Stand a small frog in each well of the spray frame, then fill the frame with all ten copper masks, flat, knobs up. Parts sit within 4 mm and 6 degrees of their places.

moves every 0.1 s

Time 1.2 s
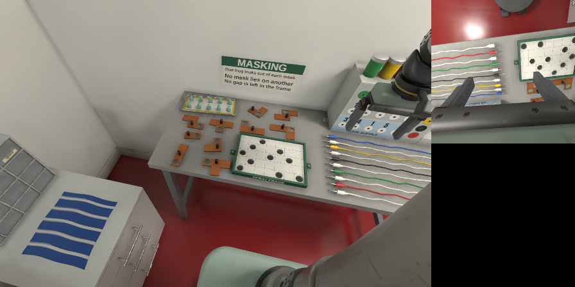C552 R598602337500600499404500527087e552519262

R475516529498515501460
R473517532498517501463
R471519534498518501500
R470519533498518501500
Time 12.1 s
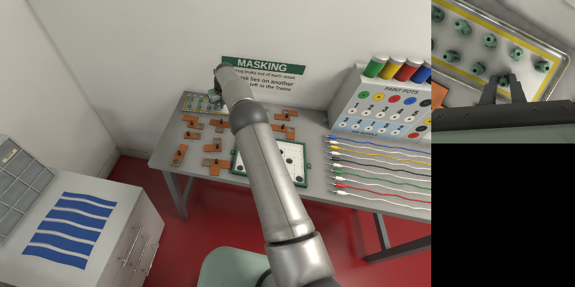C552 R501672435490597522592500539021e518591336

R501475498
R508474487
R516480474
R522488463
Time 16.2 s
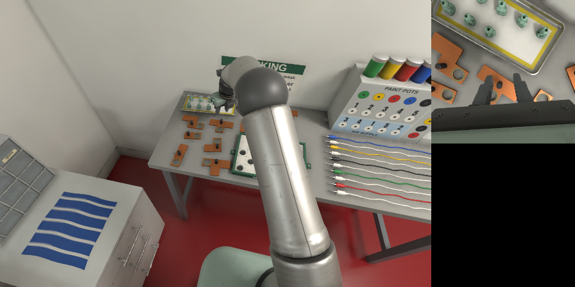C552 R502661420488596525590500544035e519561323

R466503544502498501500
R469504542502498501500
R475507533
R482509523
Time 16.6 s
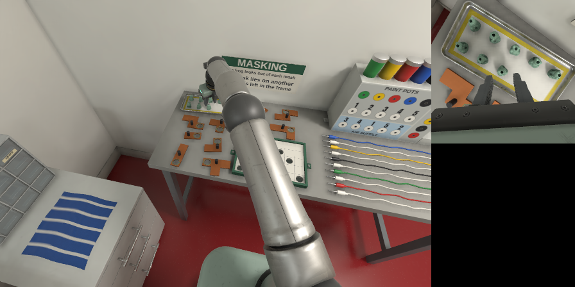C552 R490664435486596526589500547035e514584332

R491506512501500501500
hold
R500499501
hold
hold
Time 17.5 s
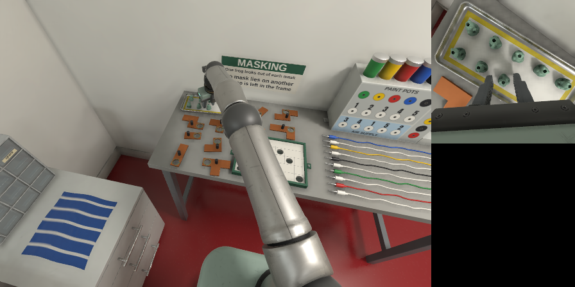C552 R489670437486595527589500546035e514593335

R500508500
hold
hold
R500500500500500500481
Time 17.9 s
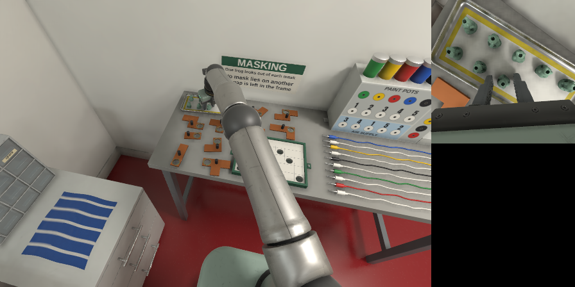C552 R489672437486595527589500546035e514594335

R500500500
hold
hold
R500497500
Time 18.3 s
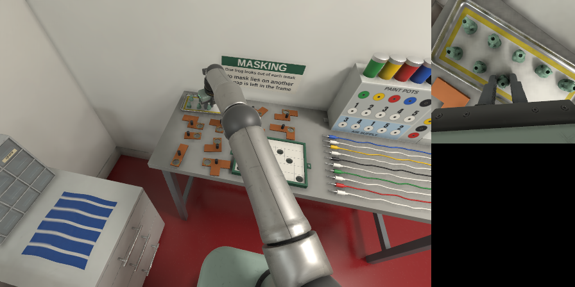C552 R489672437486595527589500546023e514594335

R500486500500500500493
R501475498500499500504
R507474487500498500500
R515480474500496500500
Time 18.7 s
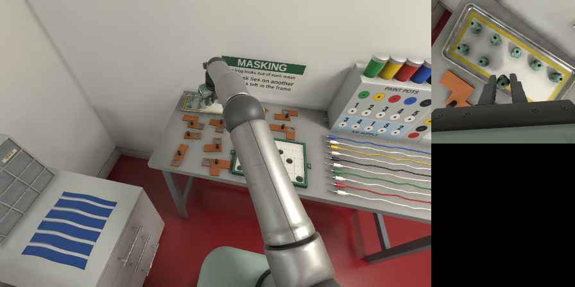C552 R491662433485595527587500549023e514585333

R520488463500495500500
R523496457500495500500
R524500454499494500500e519453478
R525501453499494500500e522460479
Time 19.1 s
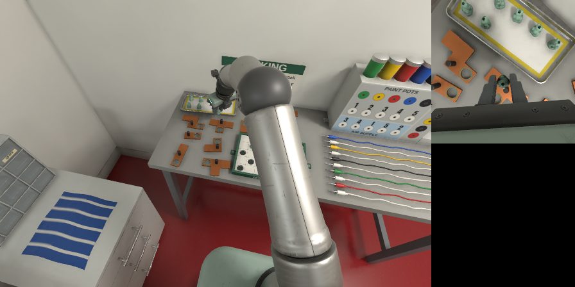C552 R501660415482595526583500556023e520561323

R525501454499494500500e522465479
R524501454499494499500e521470479
R525501455499495499500
R525501455499495500500
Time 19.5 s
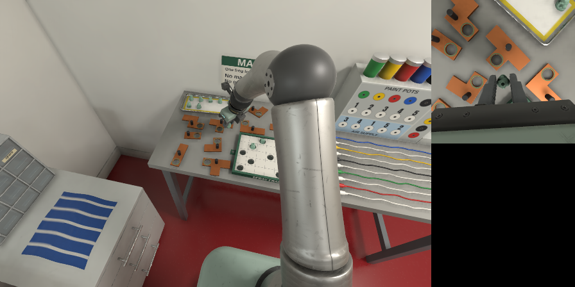C552 R512660395481595525578499563023e529547314

R524500455499494500500
R524500455499494500500
R524500455499494500500
R525501455500494500500
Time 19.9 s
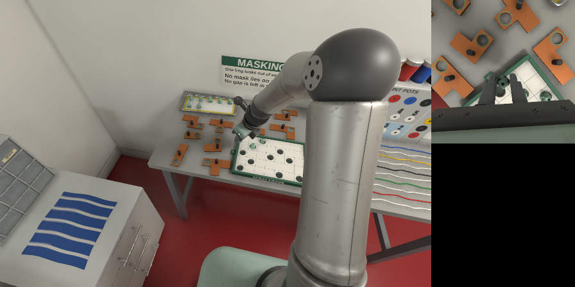C552 R523660375479595523572499570023e540537304

R524503456500495500500
R522506459499495500500
R516512470
R510516483499498500500
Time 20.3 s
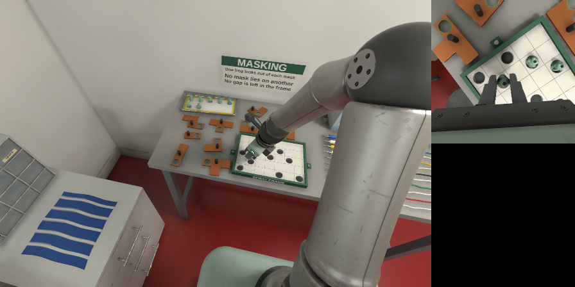C552 R531664360478595521568500574022e549533297

R504511493
hold
R500500500
hold
hold
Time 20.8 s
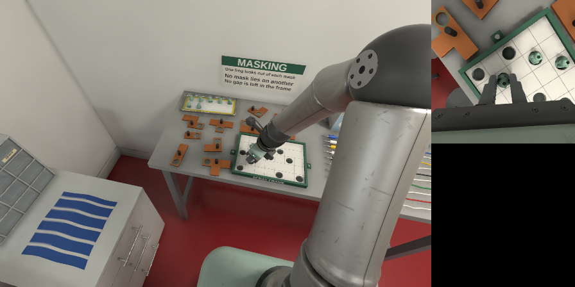C552 R532666359477595520567500574022e551534298

hold
R500506500
R500512500
R500511499
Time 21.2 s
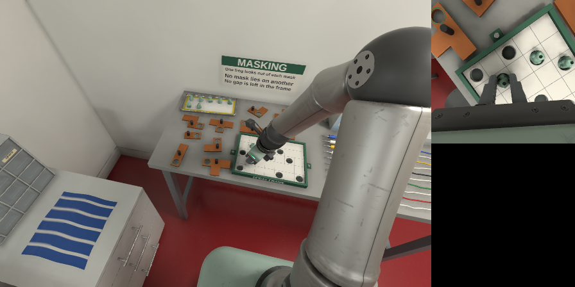C552 R532669358477595520567500574022e552535300

R499506499500500500510
R499502500500500500504
hold
hold
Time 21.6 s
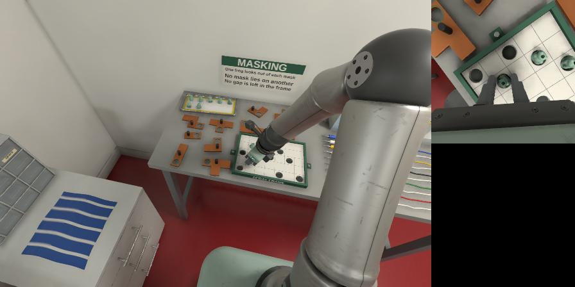C552 R531670358477595520567500574026e552536301

R500497500
R500484500
R499471503501501501509
R496473519501503501500
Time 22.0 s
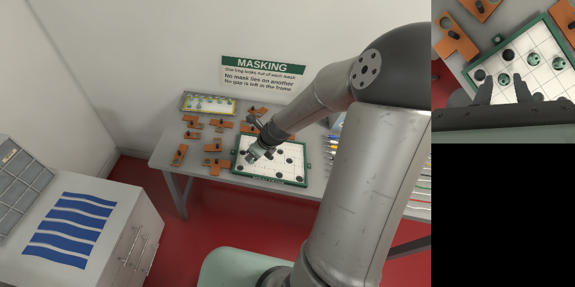C552 R531662360477595522568500573035e550532297

R493483539502505502500
R490493551502506502500e495513521
R491499554502506502500e495518527
R490502555503506503500
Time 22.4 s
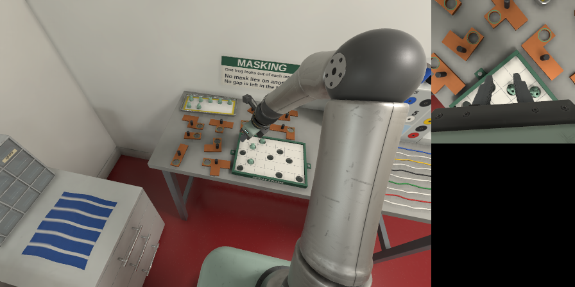C552 R527659382476594526574500567035e546537303

R489502555503506503500
R490501556504507502500
R489502556504507502500
R489502555503506502500
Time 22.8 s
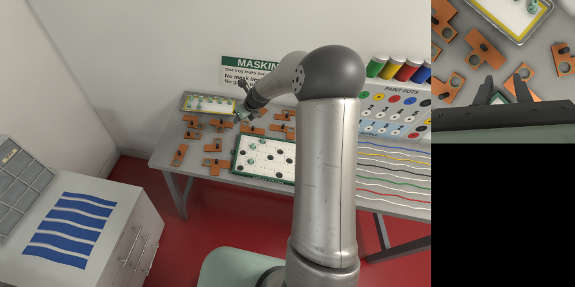C552 R522660407475591532580500560035e541548316

R490502555503506502500
R489502556504507502500
R490502556504507502500
R490502555504506502500
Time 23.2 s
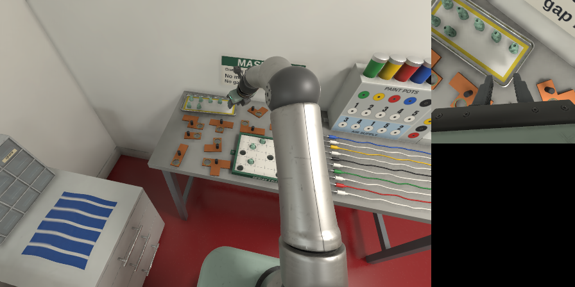C552 R517661431476589539586500552035e535563327

R491503553504506502500
R493507543503505501500
R495510529
R498507514
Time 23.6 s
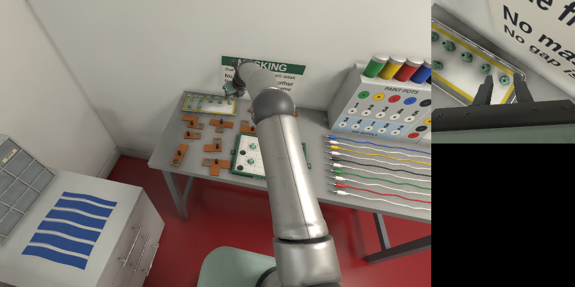C552 R514664447477588542588500547035e531583336

hold
hold
hold
R500509500
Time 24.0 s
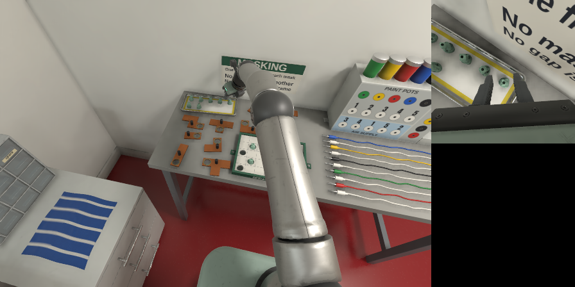C552 R514664447477588543588500547035e531584336

R500516500
R501518500
R501513500
R500508500
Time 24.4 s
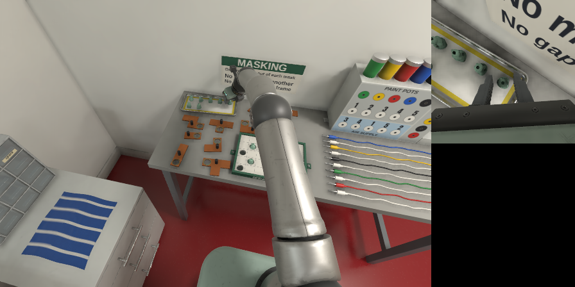C552 R515671447477588543588500547035e531588337

hold
hold
R500499500500500500481
R500500500
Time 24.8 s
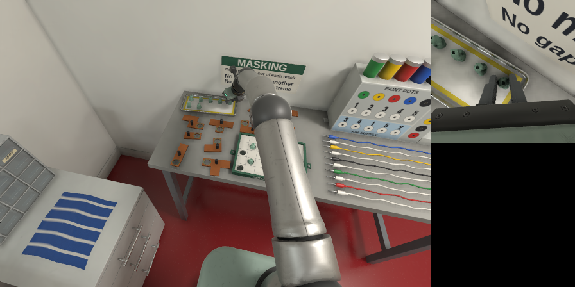C552 R514671447477588543588500547021e531588337

hold
hold
R500498500500500500495
R500486500
R501475498
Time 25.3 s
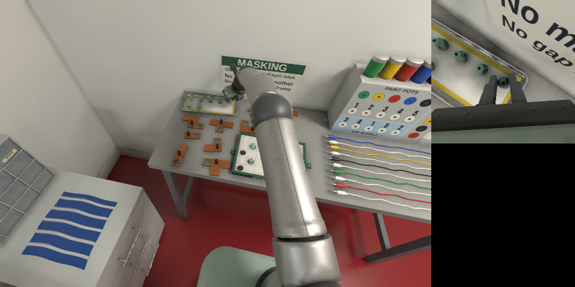C552 R515667447477588543588500547021e531587337

R508474487
R517480475
R523488464
R526496459
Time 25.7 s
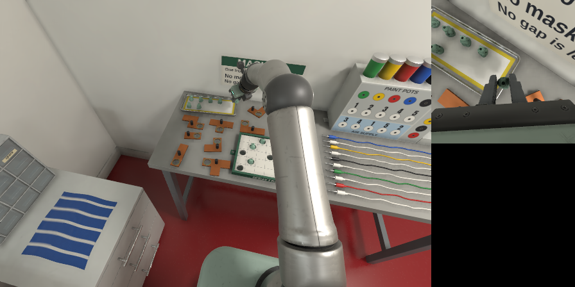C552 R522660435477587543588500547021e535569331

R527499457
R527500456e528466478
R527501456
R527501457
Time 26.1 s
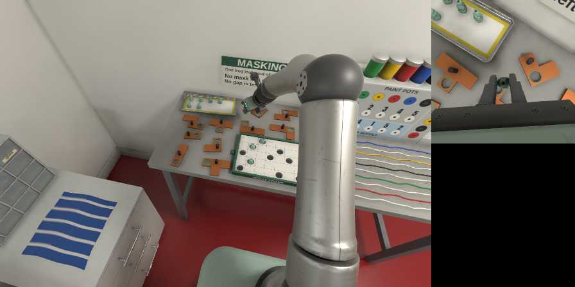C552 R534660416478587543588500547021e546554321

R527500457
R528500457
R528500457
R527501457
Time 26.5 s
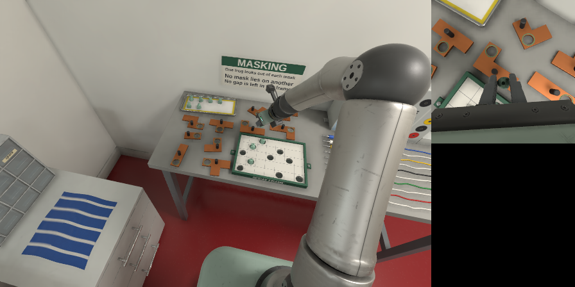C552 R547660397478587543588500547021e558544310

R527500457
R527501457
R527503458
R525506461
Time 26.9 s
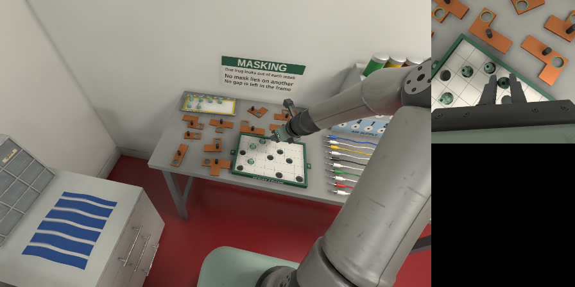C552 R559661378478587543588500547021e571539298

R518512471
R510516483
R504511493
hold
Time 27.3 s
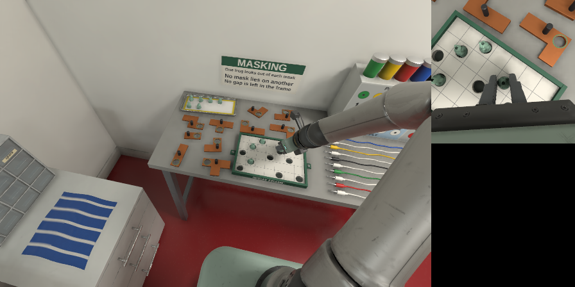C552 R563666371477588543588500547021e581541294

hold
R500500501
hold
hold
R500506500
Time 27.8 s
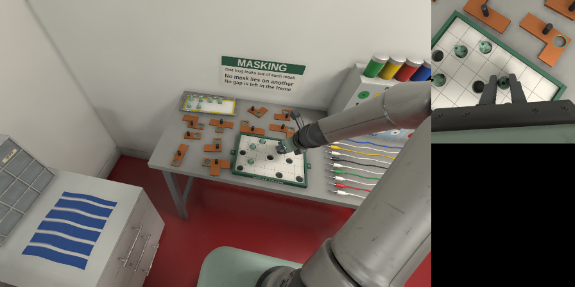C552 R563666372477588543588500547021e581541294

R500512500
R500511500
R500506500500500500510
R500503500500500500504
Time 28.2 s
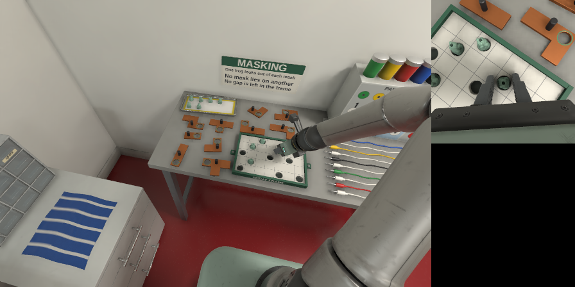C552 R563670372477588543588500547027e583544296

R500498500
R500483500
R497471501500500500510
R484473512
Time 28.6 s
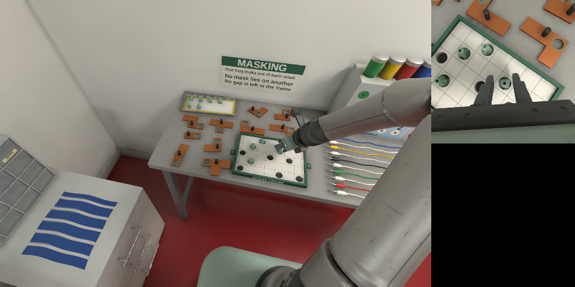C552 R561662373477587543588500547035e578539293

R471483523499500499500
R462493530498500499500
R459498533e463506525
R458502534499500499500e465509525
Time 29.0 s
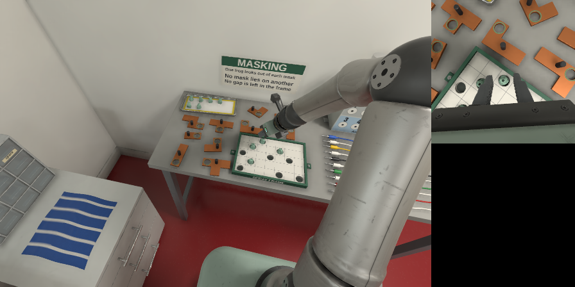C552 R545659386478589541588500547035e561538301

R458502533499500499500
R458501533499500499500
R458502533
R458502533499500499500
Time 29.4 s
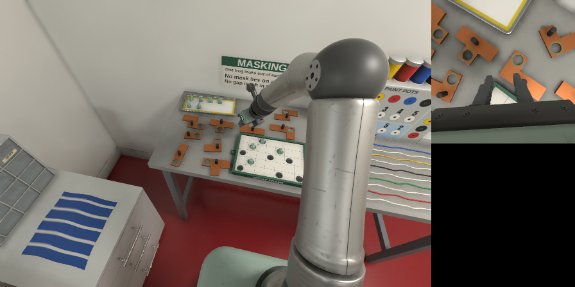C552 R526660400479590539588500547035e544543311

R458501533
R457501534499500499500
R458502533
R458502533499500500500
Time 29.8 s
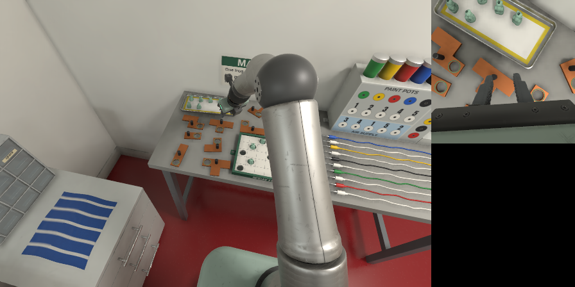C552 R507660415480591537588500547035e527553319

R459501533499501500500
R458502533499500499500
R458502534499500499500
R459502534
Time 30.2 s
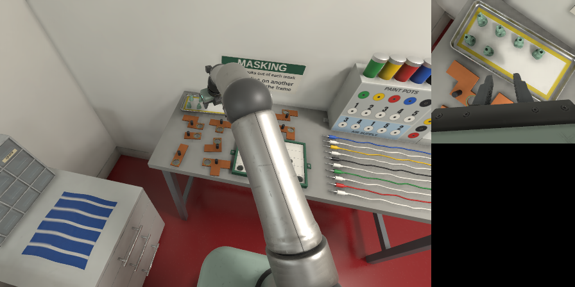C552 R489661430481592535589500547035e513569326

R461503532500500500500
R469506525500500500500
R479509517500500500500
R489505509
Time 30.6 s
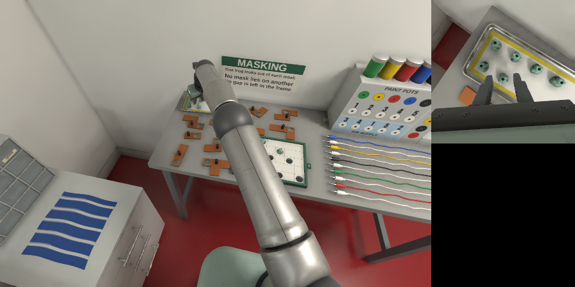C552 R477664439482592534589500547035e508590332

hold
hold
hold
R500508500
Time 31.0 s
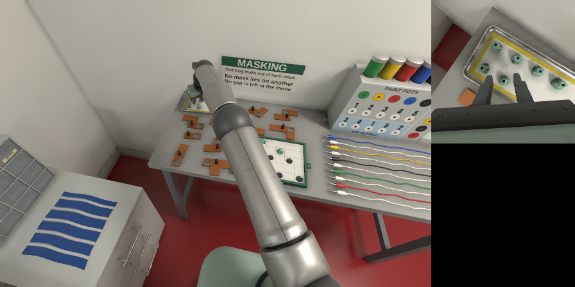C552 R476665439482592535589500547035e508592333

R500516500
R500518500
R501514500
R500507500
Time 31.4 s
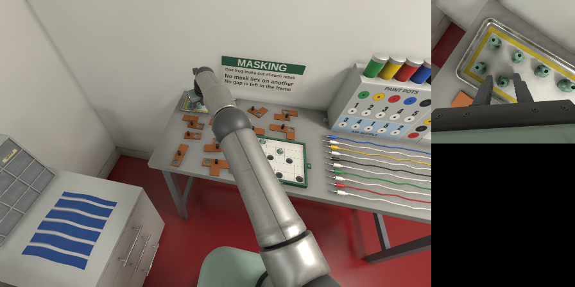C552 R477672439482592535589500547035e508595333

R500503500
hold
R500500500500500500481
hold
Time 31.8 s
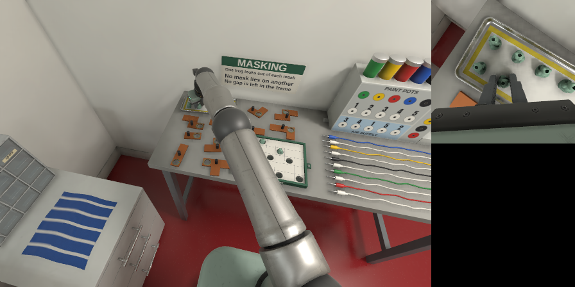C552 R476672439482592535589500547022e508596334

hold
hold
R500498500500500500493
R500486500500500500504
R502475498
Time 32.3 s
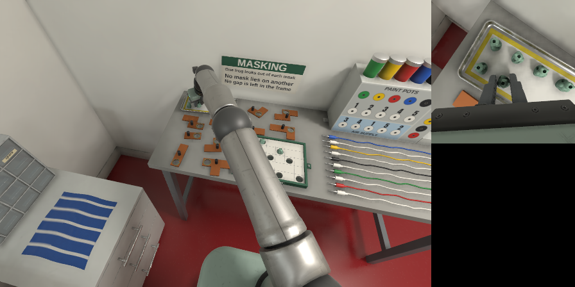C552 R476668439481592535588500547022e508594333

R510473487500498500500
R519480474500495500500
R525488462500494500500
R529496456499494499500
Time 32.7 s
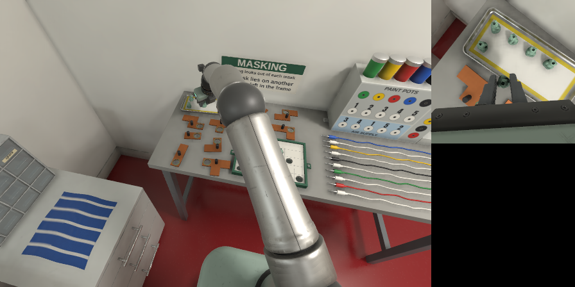C552 R485660427479592534585500553022e511572327

R531500454499493499500e526453481
R531501454499493500500
R531501454499493500500
R531501454499494500500
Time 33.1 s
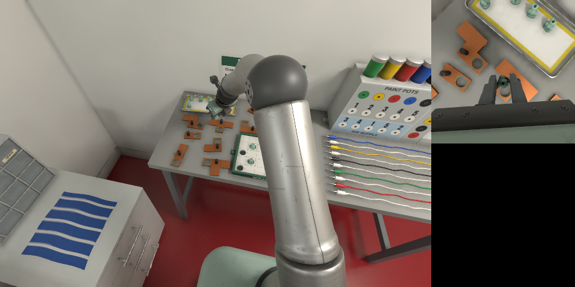C552 R499660407476592532579499561022e523553318

R532501455499494500500
R531501455499493500500
R531501454499493500500
R531501455499494500500
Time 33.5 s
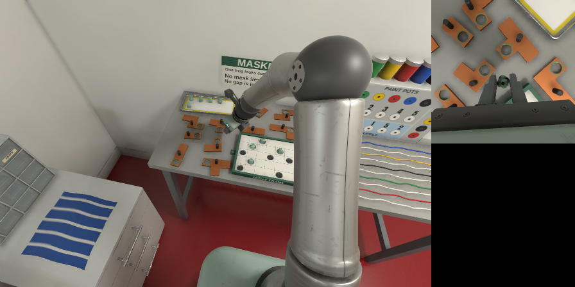C552 R513660387473592529573500569022e537541309

R531503456499494500500
R528506459499494500500
R521512469499496500500
R513516481500498500500
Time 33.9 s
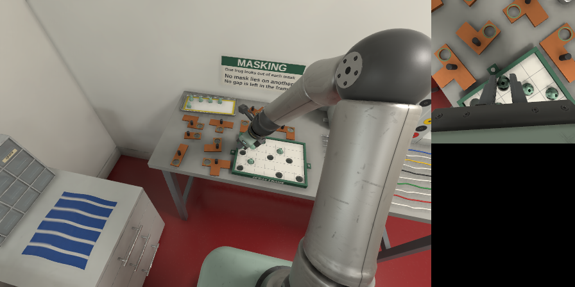C552 R523664371471592527568500574022e550537303

R505512492
R502504498
hold
R500500500
R500501500
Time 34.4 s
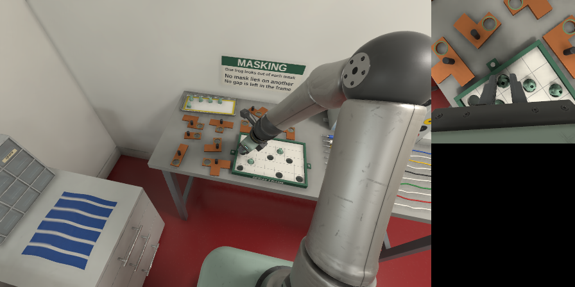C552 R524666370471592527567500574022e553538303

R500506500
R500511500
R500510500
R501506500500500500510
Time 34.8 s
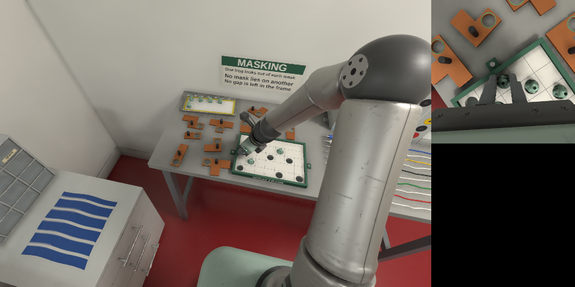C552 R524669370471592527567500574022e554540306

R501503500500500500504
R500498500
R500483500
R499471503500500500509
